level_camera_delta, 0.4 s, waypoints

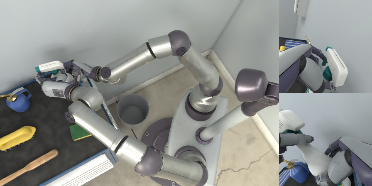R -288 1095 430, -82 40 -41, -45 0 89, 50, tips 16 13 137, 25 79 138, 5 79 138, -14 78 134. L -307 997 416, -28 54 79, 95 3 32, 35, tips 17 -11 137, 26 -91 138, 6 -35 92, -11 -29 84. Camera 1200, 4 95 32, 100 -5 0

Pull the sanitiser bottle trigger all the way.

R500501501500501500485t502529495i499483496m500490497r500495499 L500500500500501500496t500496500i500506500m500499506r500499504
